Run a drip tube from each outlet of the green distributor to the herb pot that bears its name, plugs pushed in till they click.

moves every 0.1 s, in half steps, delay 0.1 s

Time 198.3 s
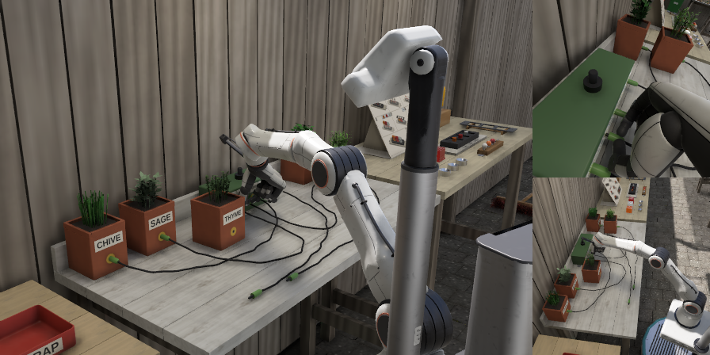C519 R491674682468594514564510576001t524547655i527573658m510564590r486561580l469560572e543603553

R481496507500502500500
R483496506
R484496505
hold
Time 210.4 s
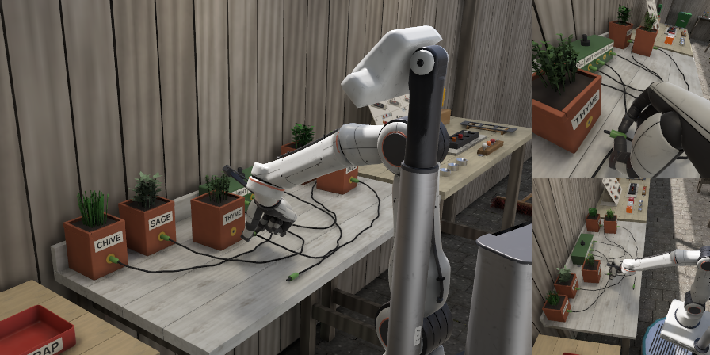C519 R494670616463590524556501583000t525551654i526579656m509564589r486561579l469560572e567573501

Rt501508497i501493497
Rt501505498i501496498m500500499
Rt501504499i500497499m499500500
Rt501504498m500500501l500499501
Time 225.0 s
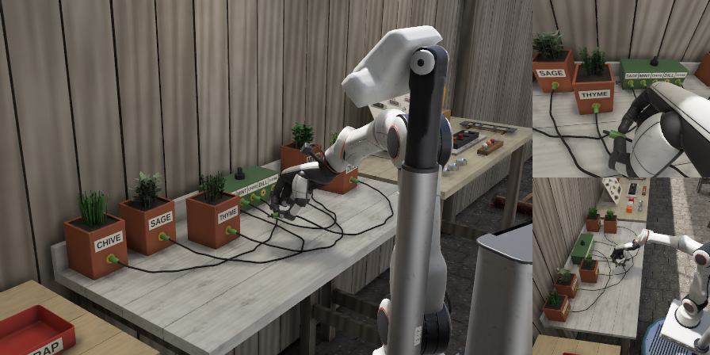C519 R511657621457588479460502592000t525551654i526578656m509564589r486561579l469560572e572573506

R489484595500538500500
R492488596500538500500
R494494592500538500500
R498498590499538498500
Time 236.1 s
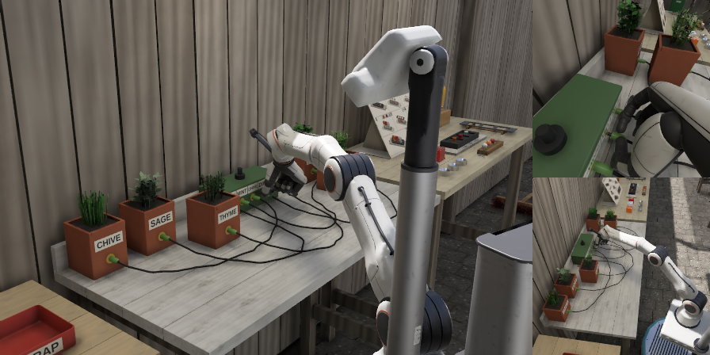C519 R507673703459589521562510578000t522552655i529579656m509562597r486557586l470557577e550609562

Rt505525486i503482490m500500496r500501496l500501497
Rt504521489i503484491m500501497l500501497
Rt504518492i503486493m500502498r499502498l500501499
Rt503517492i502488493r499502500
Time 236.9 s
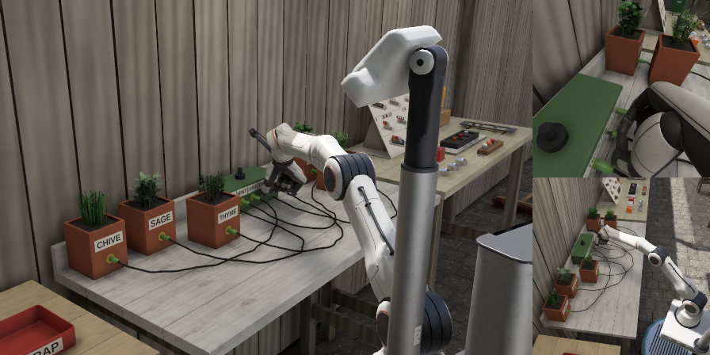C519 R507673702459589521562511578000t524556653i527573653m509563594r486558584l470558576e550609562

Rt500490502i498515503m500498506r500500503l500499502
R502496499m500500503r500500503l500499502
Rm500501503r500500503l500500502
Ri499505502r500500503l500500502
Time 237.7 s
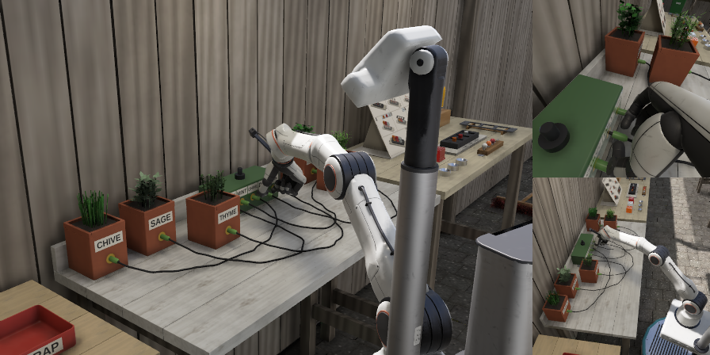C519 R506673702458588523562509578012t524542655i525590656m509561605r486557594l469556583e550608561

R511524498502500508500
R509522499499500505500
R507520500
Ri498507503
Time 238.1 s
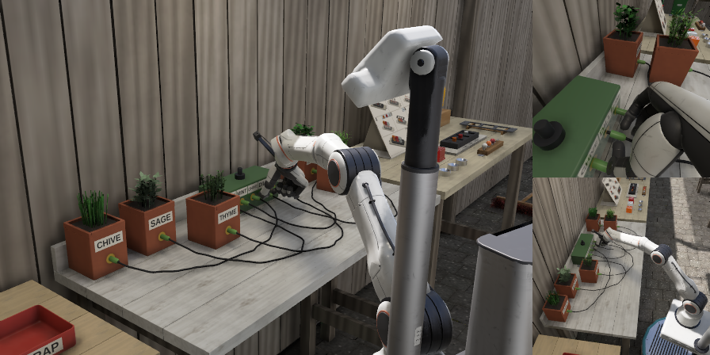C519 R507674702455585526561508579011t524542655i525588656m509561605r486557594l470556584e552605559

Ri498508503
R505516501t500503500i499502502
R503508501t500503499i500500501r500500499
R502500499t501511496i501492497m500500497r500500497l500500498
R499496498t502520491i503483491m500499495r500500496l501500496
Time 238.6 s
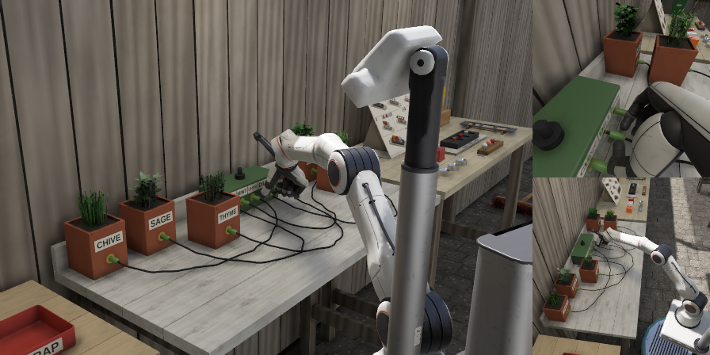C519 R507674702455586526561508579008t524545654i525586656m509561605r486557594l470556584e552605559

Rt503522490i504480489m500500495r500500496l501501496
R502494499t499496503i499505503m500500503r500500502l500500502
R502496499t499495503i499506504m500500503l500500503
R501500497t500493503m500500503
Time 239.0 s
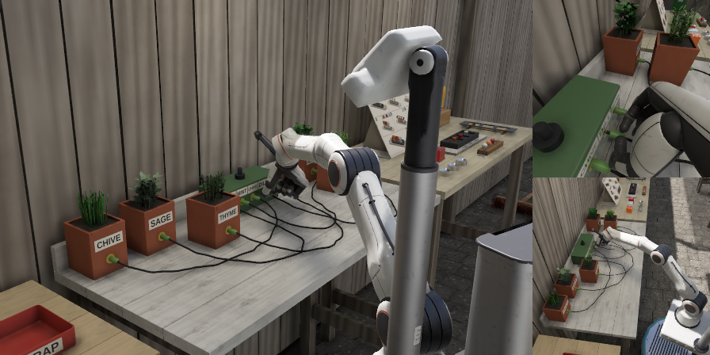C519 R507674702454586524561510579000t525552653i526582654m509561601r486557591l470556581e552605560

R502504496t500497501m499501502r500500501l500500501
R502508499
R502510499t500501499
hold
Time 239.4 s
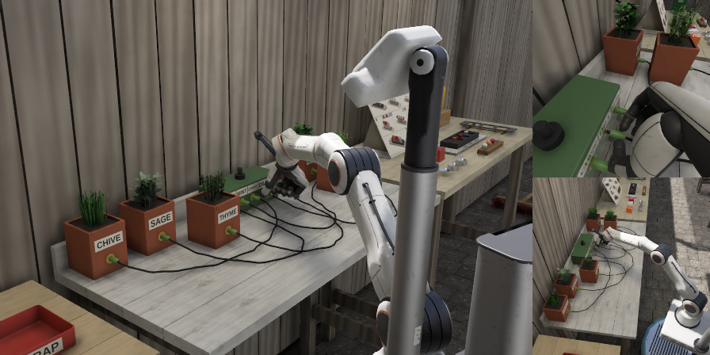C519 R507674702454585525561510579006t524546655i525586657m509561605r486557594l470556584e552605559

hold
Ri499503501
hold
Rt500503500i500498500
Rt500505500i500496500
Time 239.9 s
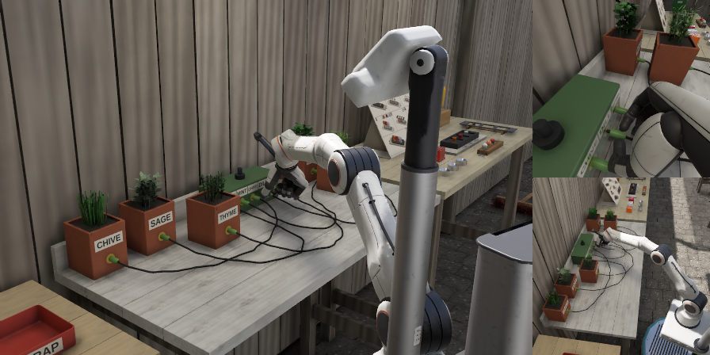C519 R507674702454585525561510579005t524547654i525585657m508562605r486557594l469556584e552605559

Ri500495500
R502500499t500504500i500495500
Rt500500499i500499499
Rt501503498i501496498m500500497r500500497l501500498
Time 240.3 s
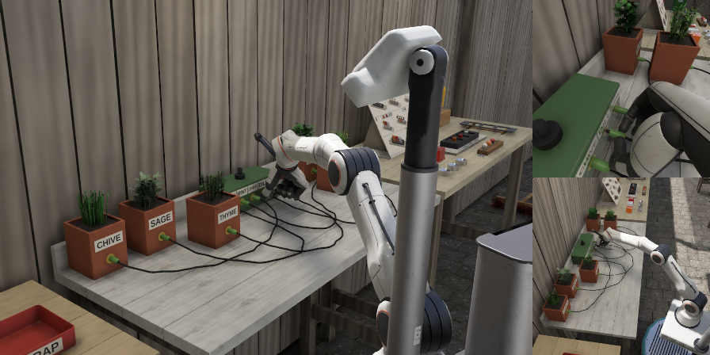C519 R507675702454586524561510579000t524551655i526581657m509561605r486557594l469556584e552605559

Rt501505497i501495497m500500495r500500496l501501496
Rt500503498i500497498r500500496
Rt500504499i500497499m500500495r500500496l501501496
Rm500500496r500500496l501501497
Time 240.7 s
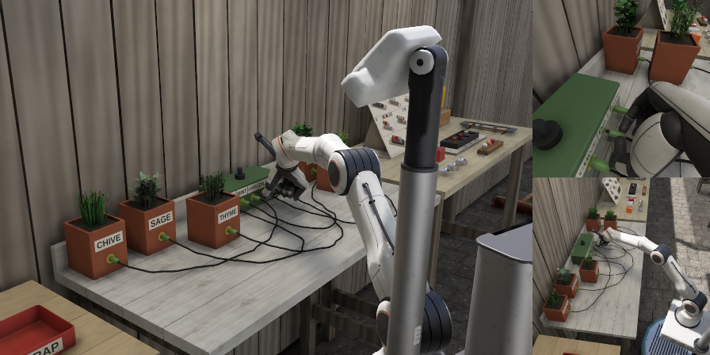C519 R507675702454586524561511579000t525551654i526580656m509562600r486557589l470557580e552605560

Rm500500496r500501496l500501497
Rm500500496r500501496l500501497
Rm500500496r500501496l500501497
Rm500501496l500501497
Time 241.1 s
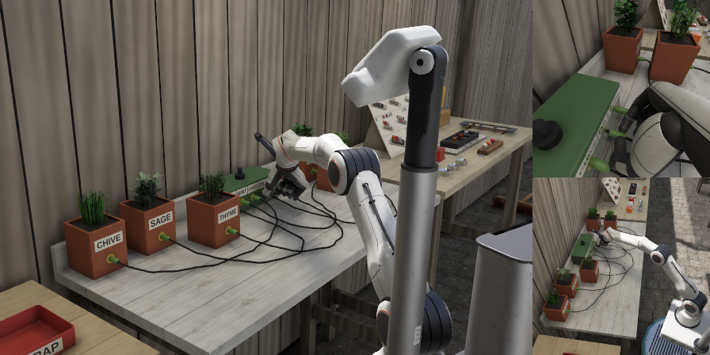C519 R507675702454586524561511579000t525551654i526581656m509562594r486558584l470558576e552605560

Rr499501498
hold
Rm500501499r499502499
Rt500504498i501495498m500501500
R499494498500500496500t501508496i502492496m500500501l501499501
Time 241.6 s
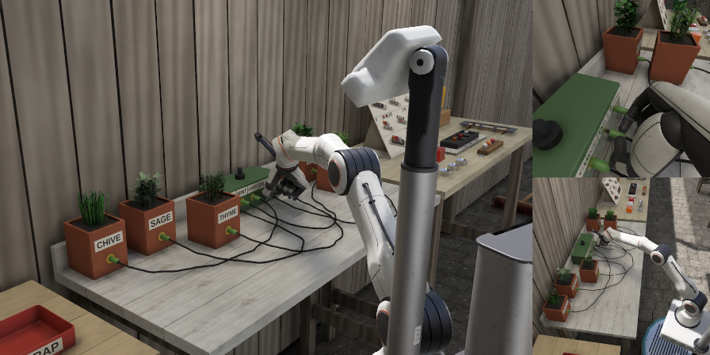C519 R507675702454585524561511579000t525551654i526581656m509563591r486559581l469559574e552605560

R499492498499502491500t501512494i502489494m501500500l501500500
R497492499498502489500i502489494m500500499r500501499l500500499
R497492499499502491500t502514494i503486493r500501498
R497494499500502496500t502512495i503488494m500501498r500501498
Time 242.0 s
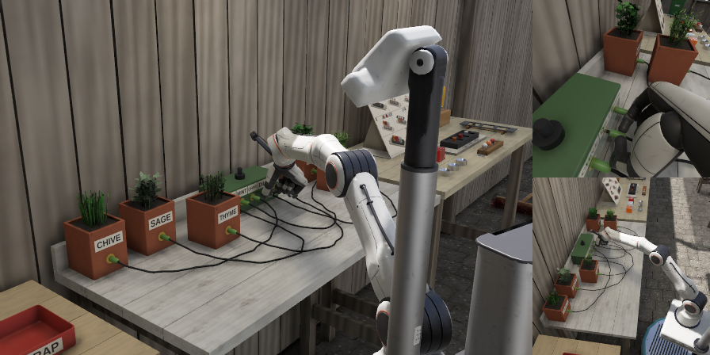C519 R507674702460588524562508578000t524552654i526580656m509563590r486560581l469559573e551607560

R496496500t502515493i502485492
R493498500t503517491i502483490
R491496501t504520489i503480488l500501500
Rt504522487i502477485
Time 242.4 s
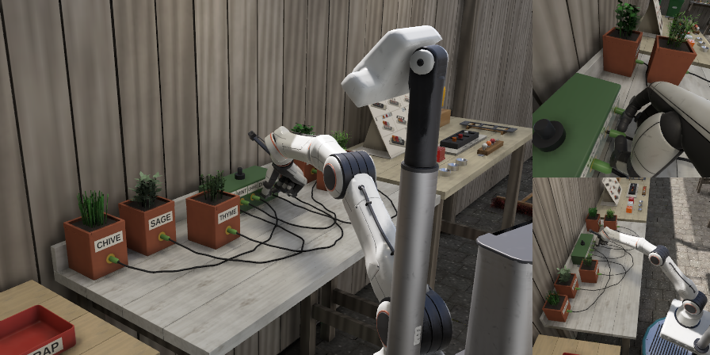C519 R508674702461589524563507577000t524553654i532580657m509564589r486561580l469559573e550608561

Rt505525486i499475483
hold
R498498497t507524486
hold
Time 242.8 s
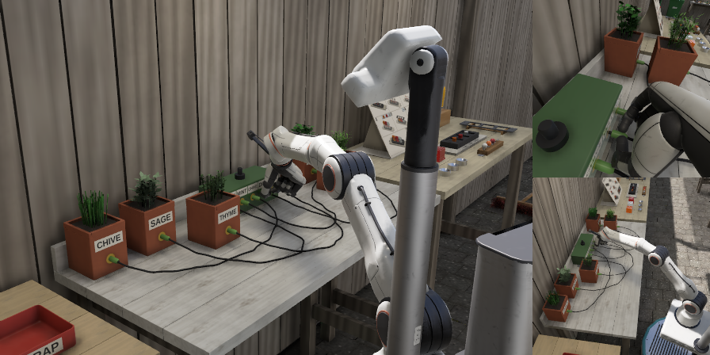C519 R506674702461589524563507577000t522553654i527580657m509564589r486561580l468560572e550608561

R497500495500500500500
R495500496500502500500
R493500497
R493500497500502500500
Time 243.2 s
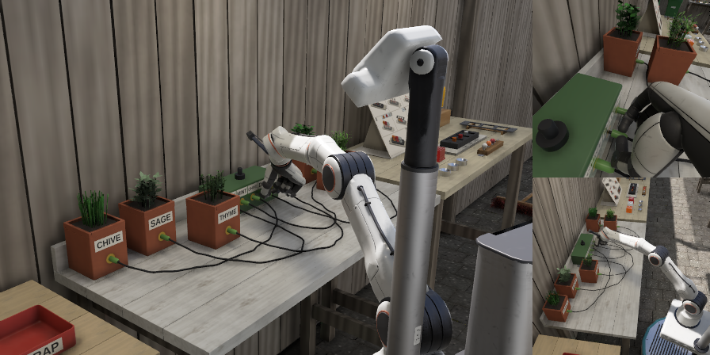C519 R506674702461589524564507576000t522553654i526580657m509564589r486561580l468560572e549608561

R492498498
R490496499
R490496499500500500500
R490498499
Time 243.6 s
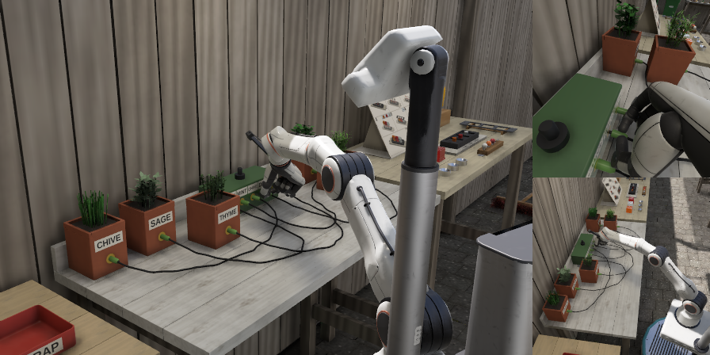C519 R506674702462589525565507575000t522553654i526580657m509564589r486561580l468560572e549609561

hold
hold
R488498500498500501500t508524486i505475483
R485498502496500505500
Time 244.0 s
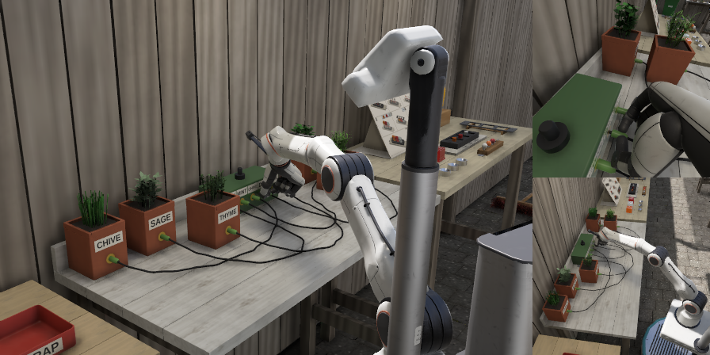C519 R506674702462589525566508575000t522553654i526580657m509564589r486561580l468560572e549609561

R483498503496500505500
R480496502496500505500
R479496503t506524486
R479496503500500500500
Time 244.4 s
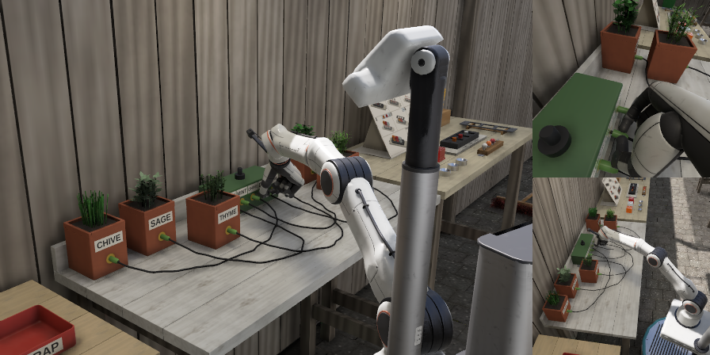C519 R505674702459588522567513573000t522554653i526580656m509564589r486561580l468560572e548612563

R476496503
R476496503
hold
R480498502
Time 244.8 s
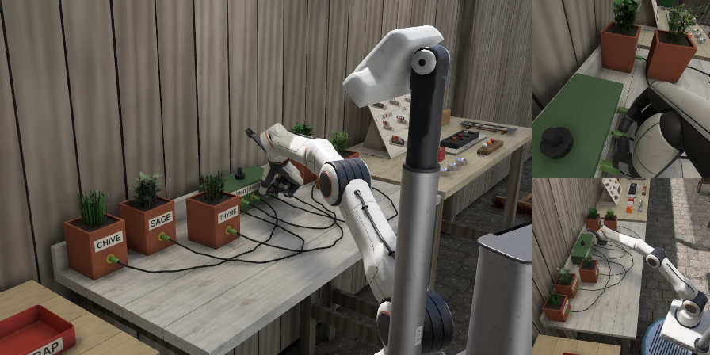C519 R505674703460589523567512573000t520554653i526581657m509564589r486561580l468560572e548613564

R487498501
R492498498500496500500
R496498498500494500500
R499498498500494500500
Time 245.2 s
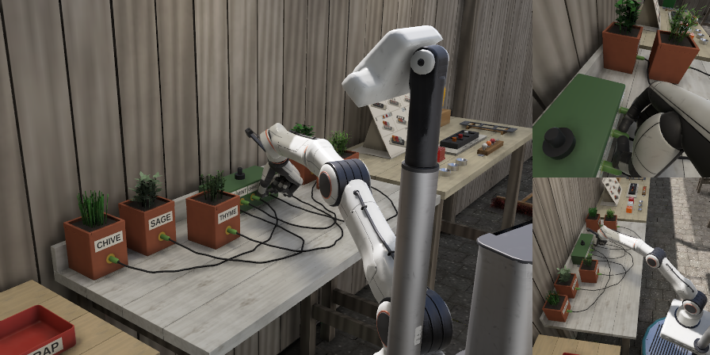C519 R504674703459589522566512574000t520554653i526581657m509564589r486561580l468560572e548613564

hold
hold
R495496499501496502500
R493496500
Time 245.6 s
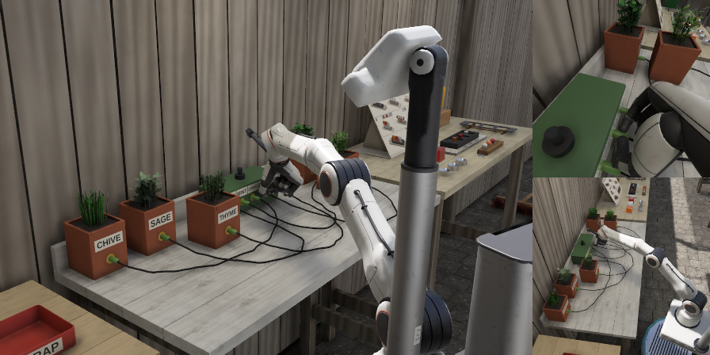C519 R504674703459589521565512575000t521554653i526580657m509564589r486561580l468560572e548613564

R489496502
R487496501
R493496500500496500500
R500496500
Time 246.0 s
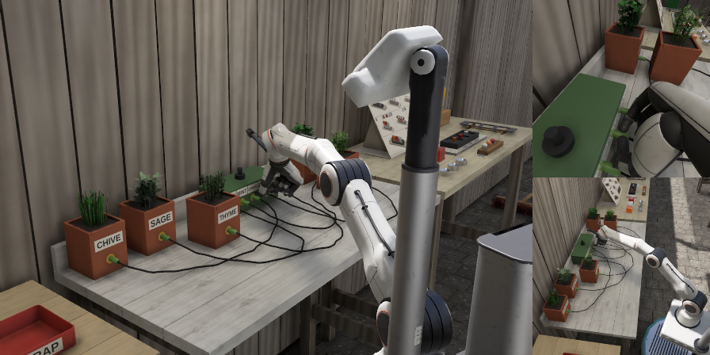C519 R504674703459589521565512575000t521554653i526580657m509564589r486561580l468560572e548613564

R502496499501496502500
hold
hold
Rt505519490i504481488
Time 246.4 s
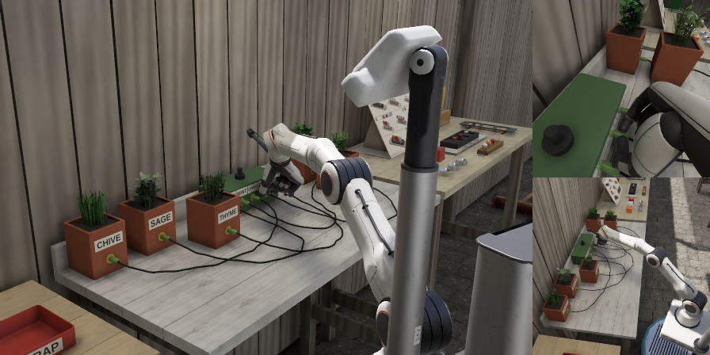C519 R505674703458589521563512576000t521554653i526580657m509564589r486561580l468560572e549612564

Rt501506497i501493497
R497496499t500499500i500501500
Rt500498500
Ri500502500
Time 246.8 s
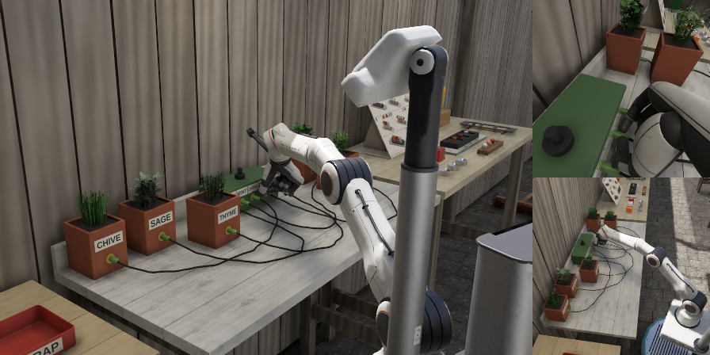C519 R505674703458588521563512577000t521553653i526581657m509564589r486561580l468560572e549612564

Rt500498500i499502500
R500500500t501494500i499506500m500499503r500499502l500499502
Rt502488501i499513499m500499508r500500505l500500504
Rt502486501i498520499m500499508r500498505l501498505
Ri497520500m499500509r500495506l502497508
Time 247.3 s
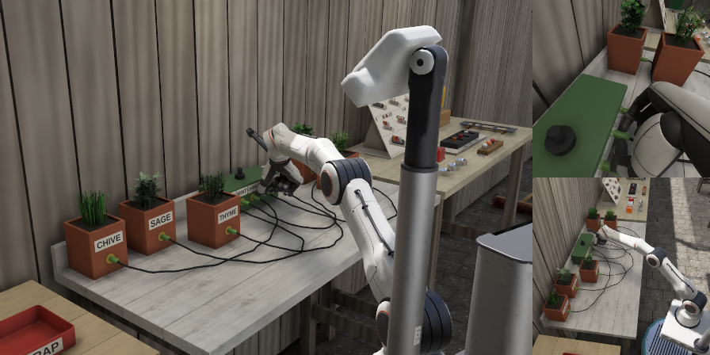C519 R504673703458588521563512577011t522543654i525586654m509563595r486560583l468559575e548612564

Ri497519502m499499508r500497506l502497505
Ri497517503m500499506r500498505l501498504
Rm500500503l500500503
Ri497515504m500500502r500500503
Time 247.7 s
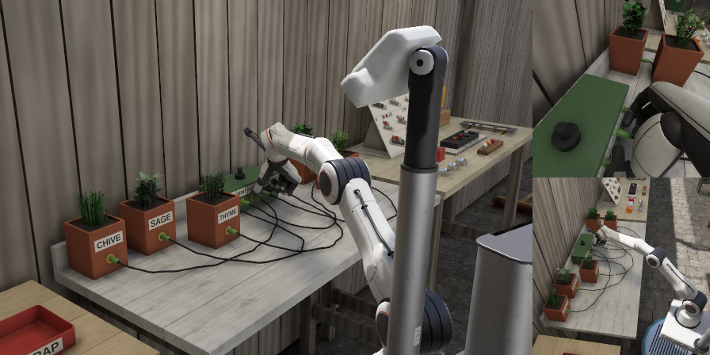C519 R502673703459588521563511577021t523536654i524595653m509562603r486556590l470556582e548612563

R514506503i497515504l501500502
R515506502i497515505r500501502
R517506501t501500500
R512506497r500501501
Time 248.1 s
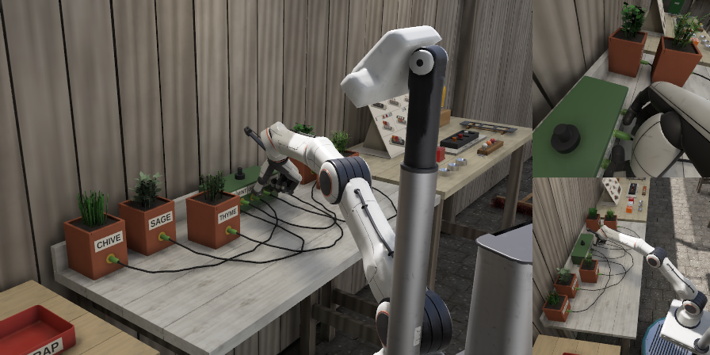C519 R504671703459588522563509577026t523536654i523603656m509562605r486556593l470555585e548612563

R510500497495500503500i499505502
R513488495i499503502
R514474492i500500501
R518452487i500497500
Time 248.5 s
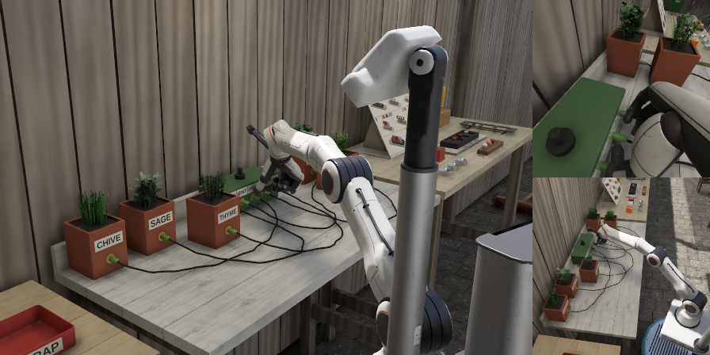C519 R505671703459589521563511577028t524535654i522607658m509562605r486557594l470555585e549611563

R523436479i501492498
R530426475i501492498
R533428473
R542448465
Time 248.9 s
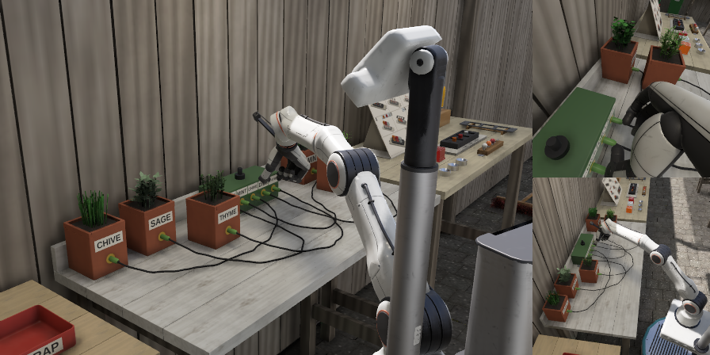C519 R510658699458588520563512577024t524535654i523600657m509562605r486557594l470555585e552605559

R548476460
R533490473
R512496488
hold
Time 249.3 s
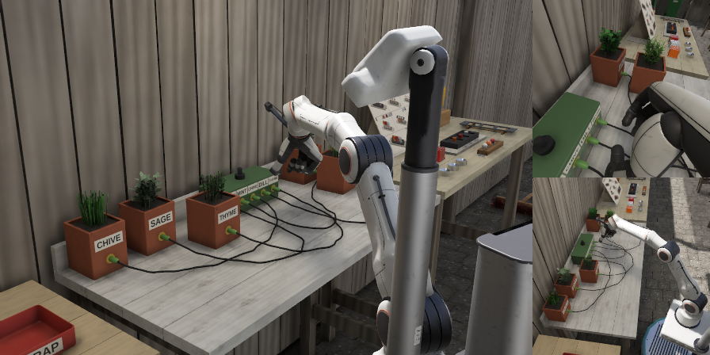C519 R518651693458588521563512577023t524535654i524598657m509562605r486557594l470555585e557595551

hold
hold
Rt500497505i500505507m500500505r500500501
R502498499t500484517i498520518m499502527r500497516l501498505
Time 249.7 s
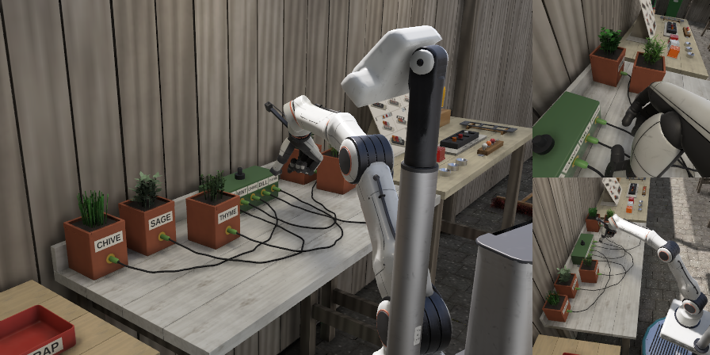C519 R518651693458588520563512577023t524535654i524598657m509562605r486557594l470555585e557595551

Rt502466522i502538520m497531559r498510552l501500535
Rt499459514i504536511m497576562r496555574l496532564
Rt497467503i504524501m498572538r496590555l487580555
Ri505511498m500545509r499577521l489581522
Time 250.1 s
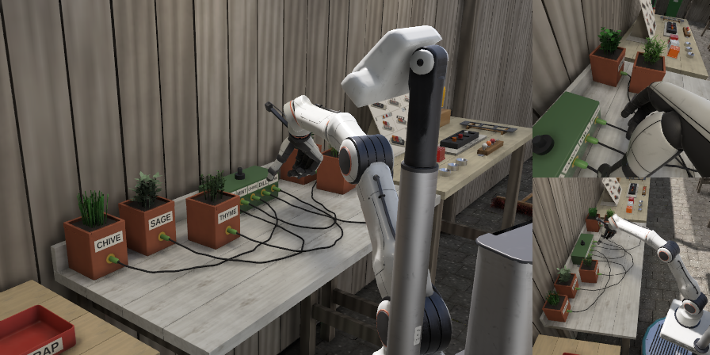C519 R518651693458588520563512577095t525501678i525638679m506596669r484571652l470558627e557596552

Rm500521500r500537500l496548496
Rr500512498l501518493
R501498497l501507497
R493490476503500501500t500502501i500497501m500499500r500499499l501502500
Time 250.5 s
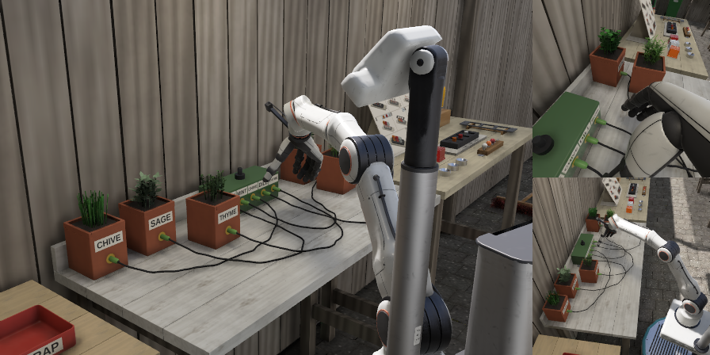C519 R518651693458588520563512577136t522485675i530649677m505648678r482648673l461640649e557595552

R478476443508500505500l500501500
R466464416511498507500i500498501r500498500l500502499
R461468404511498507500
R463478408511500507500
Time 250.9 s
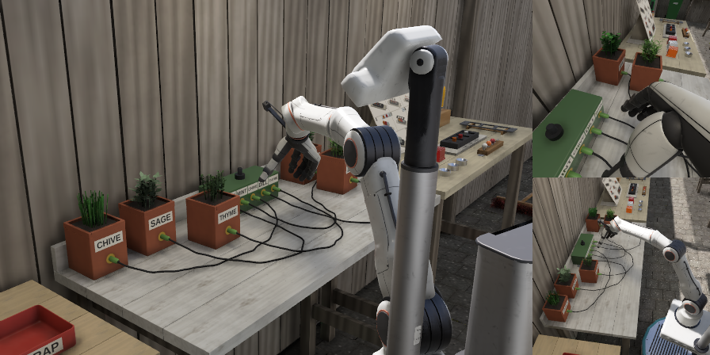C519 R513647682455586524562510578136t522486676i530646678m505647678r482647672l461644648e559586540

R461484407510500508500
R459486404510498508500
R461490404510498508500
R462496406510498508500
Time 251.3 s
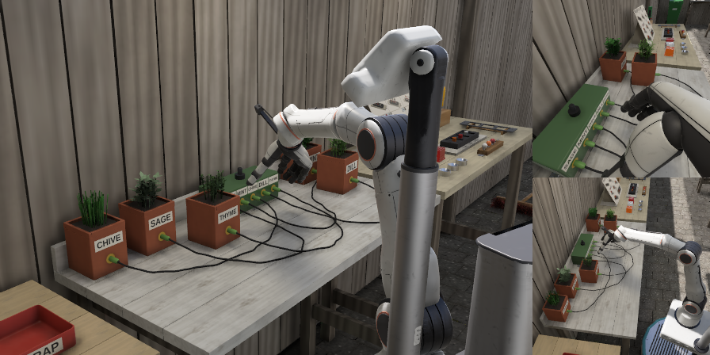C519 R504643663450580532561506579136t522487676i529644678m505647678r482647673l461646647e562577520

R461500404510498508500
R461504407511498507500
R462508409511498507500
R462514409510498508500
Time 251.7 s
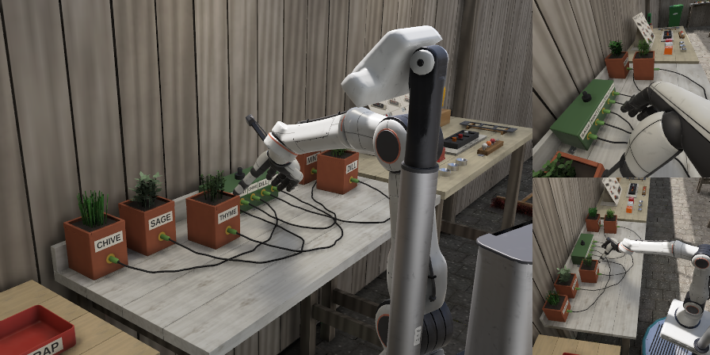C519 R496642643445574539560502580136t522487676i529644678m505647678r482647673l461646647e568573504

R462522409510498508500
R471520431507498508500
R486510469
R499502494498498501500
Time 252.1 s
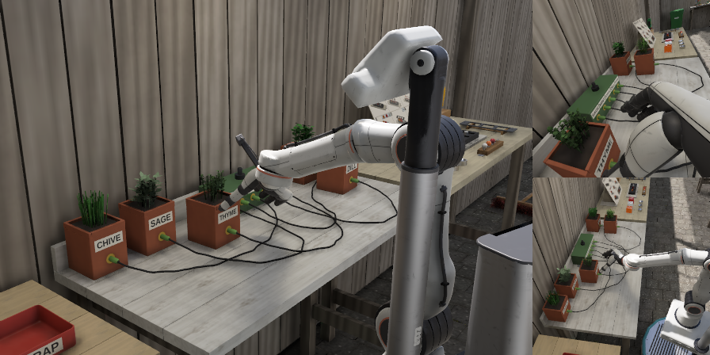C519 R487646624441567545559499580136t522487676i529644678m505647678r482647673l461646647e574572495

hold
hold
hold
hold
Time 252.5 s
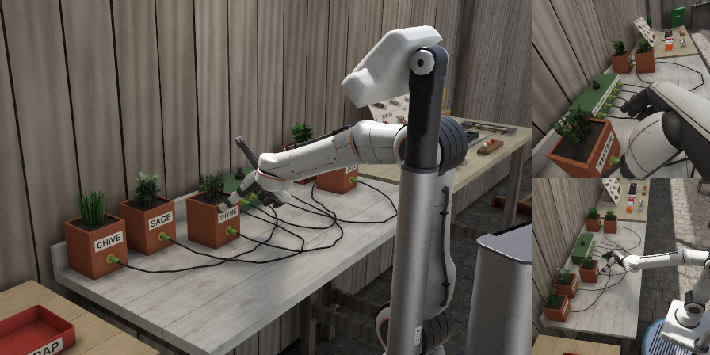C519 R487646624440567544559500581136t522487676i529644678m505647678r482647673l461646647e574572494

R502500503
hold
R503500501
hold
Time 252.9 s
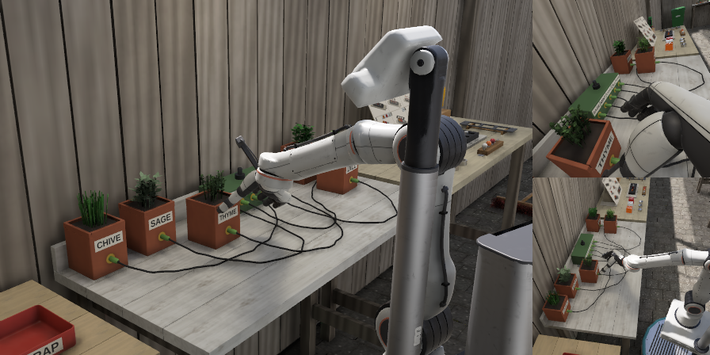C519 R487646624440567544559500581136t522487676i529644678m505647678r482647673l461646647e574572495

hold
R471502522494502490500
R444508543487502482500
R434522549488502484500
R443526541
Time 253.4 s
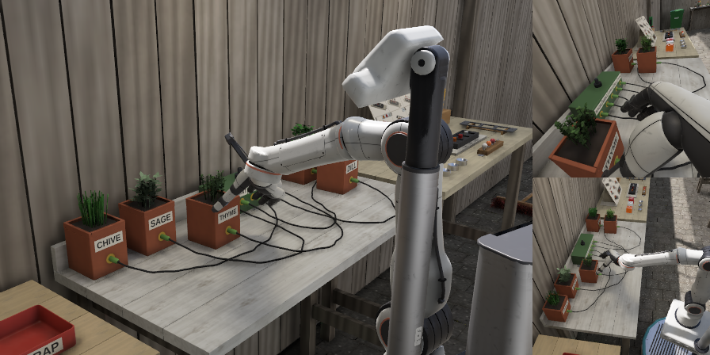C519 R481647629445573541560500580136t522487676i529644678m505647678r482647673l461646647e567573502

R450524537
R457522533
R467516527
R475508520
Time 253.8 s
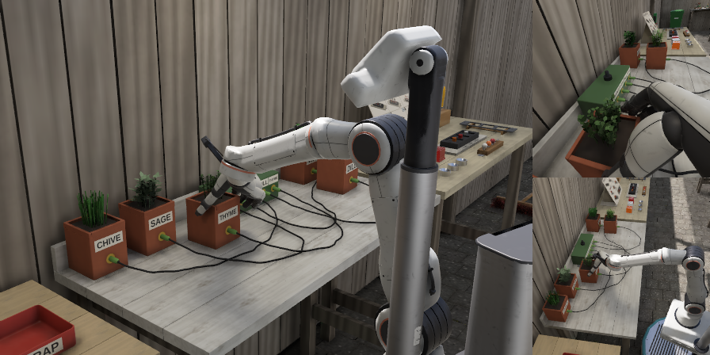C519 R470654637448576539560500580136t522486676i529644678m505647678r482647673l461646647e556576513

R487502510
Rt500502501
R503498501t499502501
R503498501500500500500t499503501
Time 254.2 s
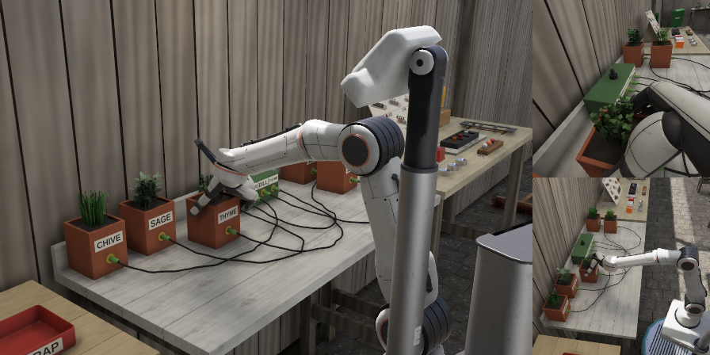C519 R466655640448575540560500580136t522485675i529644678m505647678r482647673l461646647e553578516

hold
Rt500503501
Rt500505502i501500500m500498500r500497500l500498501
Rt501500500i500494500m500492500r500492500l500494503
Ri500491500m500489500r500488500l500492504
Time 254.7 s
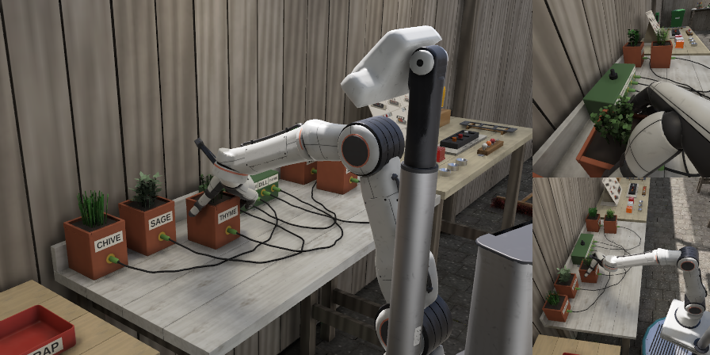C519 R466655640448576539560500580136t521485675i530644678m505646678r482646673l461645647e553578516

Rt500499500i500492499m500489500r500488500l500495503
Ri500492499m500489500r500488500l500495502
Ri500490500m500488500r500488500l500492503
Ri500489500m500488500r500488500l500489503
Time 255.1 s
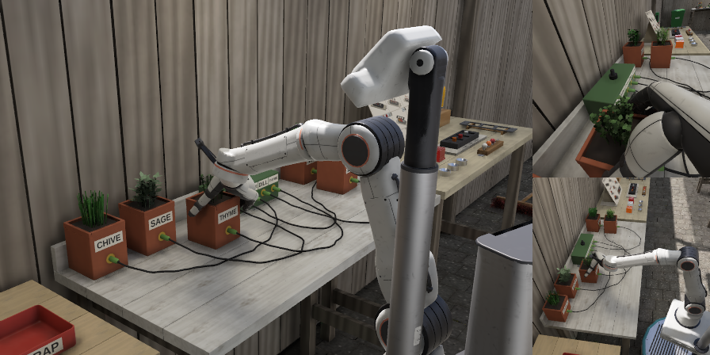C519 R466655640448576539560500580128t521483675i530632678m505632678r482630673l461635652e553578516

Ri500488500m500488500r500488500l499489501
Ri500489500m500501500r500501500l499499500
Rt500517504i500499500m500500499r500499500l500505499
Rt500537507i500491500m500495499r500498500l500501500
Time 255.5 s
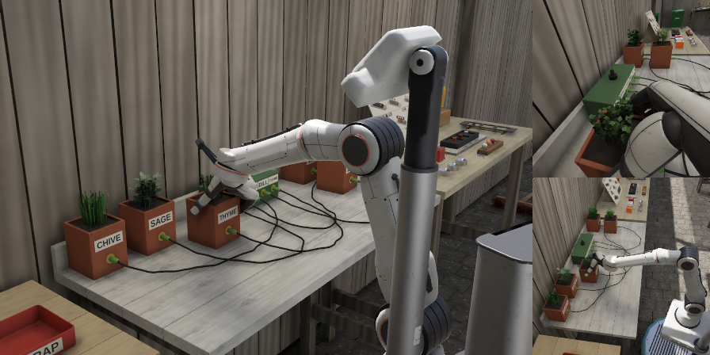C519 R467655640448576540560499580119t522481674i530621678m505622678r482621673l461621656e553578516

Rt500552505i499480499m501487498r500494500
Rt500551503i499474498m501484498r501492500
hold
Ri500473498
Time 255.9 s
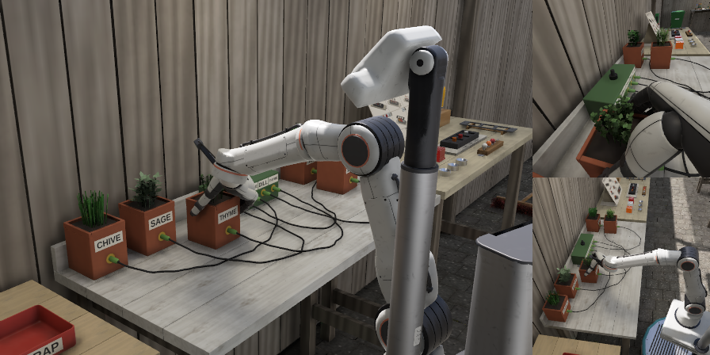C519 R466655639448576540560499580108t523495678i529624678m505624678r482624673l461625655e552578516

hold
Rt498545502
R503496501
R503486501500498500500
R502474499502498499500
R502462499504500500500
